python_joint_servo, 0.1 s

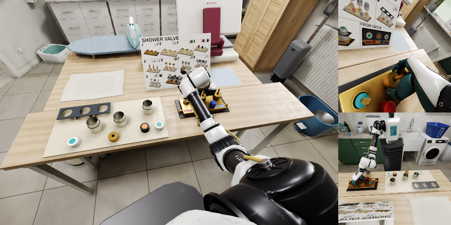R joints 24 25 85 -10 -93 64, 491 -493 61, -1 0 -100, 30 -95 0, 53, tips 15 13 124, 24 81 125, 6 80 126, -10 40 64, -22 40 57. Torso joints 335. Base. Camera 81 -42 630, 54 -32 -78, -48 -88 2
arm.servo_j([0.425, 0.439, 1.491, -0.180, -1.623, 1.110])
arm.gripper.move(0.053)
arm.move_thumb(0.015, 0.013, 0.124)
arm.move_index(0.024, 0.081, 0.125)
arm.move_middle(0.006, 0.080, 0.126)
arm.move_ring(-0.010, 0.040, 0.064)
arm.move_little(-0.022, 0.040, 0.057)
torso.move(0.335)
base.move(0.000, 0.000, 0.000)

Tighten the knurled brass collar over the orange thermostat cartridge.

arm.servo_j([0.277, 0.602, 1.647, 0.148, -1.413, 0.781])
arm.move_ring(-0.010, 0.040, 0.066)
arm.move_little(-0.021, 0.039, 0.059)
